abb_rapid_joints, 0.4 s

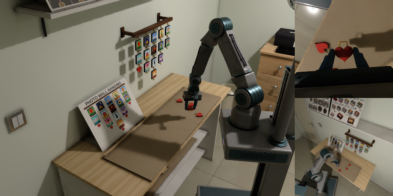R joints 48 33 8 134 -44 9 -104, 341 -256 95, 7 -10 -99, 96 28 4, 45. Torso joints 598. Base. Camera 388 1290 1061, 13 -85 -50, -99 -14 -1
MoveAbsJ [48.5,32.9,8.2,134.1,-44.1,8.9,-104.3], vmax, fine, tool0;
g_MoveTo 44.9;
Set_torso [598.4];
Set_base [0.0,0.0,0.0];

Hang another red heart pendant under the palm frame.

MoveAbsJ [18.0,32.1,-22.7,134.9,-30.7,-8.1,-82.4], vmax, fine, tool0;
g_MoveTo 36.9;
Set_base [-0.1,0.0,0.0];
